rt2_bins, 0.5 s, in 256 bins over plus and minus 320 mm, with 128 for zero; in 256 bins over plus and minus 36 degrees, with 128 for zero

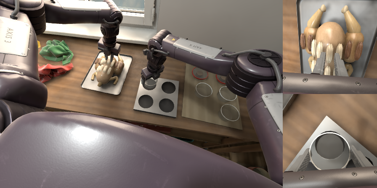R 515 113 75, 9 11 -99, 79 -62 0, 86. L 553 389 109, -3 26 -97, 11 -96 -26, 20. Base. Camera 117 24 662, 44 16 -89, 34 -94 0

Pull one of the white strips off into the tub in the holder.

0 128 128 116 127 128 128 10 128 130 123 128 127 128 233 128 128 128
